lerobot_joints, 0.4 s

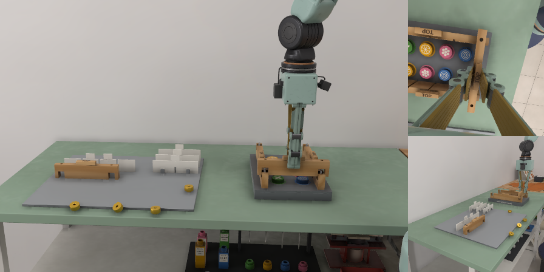R joints 12 15 138 0 28 -50, 482 -98 113, 0 0 -100, -61 79 0, 17. Torso joints 22. Base. Camera -93 950 530, 62 -73 -29, -76 -65 0
{"j1.pos": 12.2, "j2.pos": 14.5, "j3.pos": 137.9, "j4.pos": 0.0, "j5.pos": 27.9, "j6.pos": -49.7, "grip.pos": 10, "t1.pos": 21.8, "forward.pos": 0.0, "left.pos": 0.0, "turn_left.pos": 0.0}

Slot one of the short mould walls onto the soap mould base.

{"j1.pos": 12.2, "j2.pos": 15.4, "j3.pos": 138.4, "j4.pos": -0.1, "j5.pos": 26.3, "j6.pos": -49.7, "grip.pos": 4, "t1.pos": 21.8, "forward.pos": 0.1, "left.pos": 0.0, "turn_left.pos": 0.0}
